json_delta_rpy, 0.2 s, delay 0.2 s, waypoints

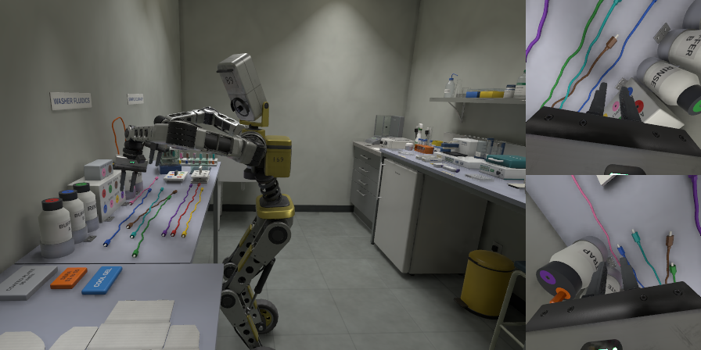R 534 -189 148, 25 -6 -97, -94 22 -25, 24. L 520 226 134, 19 8 -98, 88 43 20, 24. Base. Camera 63 1418 489, -5 -97 -24, -100 4 3

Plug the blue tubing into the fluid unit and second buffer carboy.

{"right": {"position": {"x": 8.0, "y": 3.3, "z": -38.0}, "rotation": {"roll": -13.6, "pitch": 6.3, "yaw": 8.7}}, "left": {"position": {"x": -4.0, "y": 96.1, "z": -27.7}, "rotation": {"roll": 12.3, "pitch": 8.8, "yaw": -6.3}}}
